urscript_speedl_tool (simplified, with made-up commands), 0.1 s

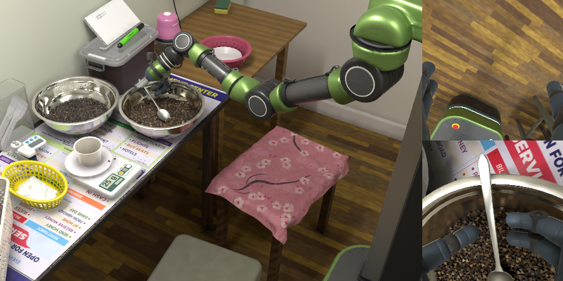R -200 1070 1577, -35 92 18, 78 18 61, 28, tips 0 -23 129, 12 22 130, -12 22 131. L 456 1235 375, -2 100 -2, -100 -2 8, 126, tips 0 75 145, 12 -74 147, -12 -74 147. Camera 1881, 1 63 78, 100 -1 0

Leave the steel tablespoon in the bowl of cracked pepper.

right: speedl(in_tool([0.000, 0.000, 0.000, 0.00, 0.00, 0.00]), a=5)
right: rq_move(194)
right: set_thumb([0.000, 0.000, 0.000])
right: set_index([0.000, 0.000, 0.000])
right: set_middle([0.000, 0.000, 0.000])
left: speedl(in_tool([0.000, 0.000, 0.000, 0.00, 0.00, 0.00]), a=5)
left: rq_move(0)
left: set_thumb([0.000, 0.000, 0.000])
left: set_index([0.000, 0.000, 0.000])
left: set_middle([0.000, 0.000, 0.000])
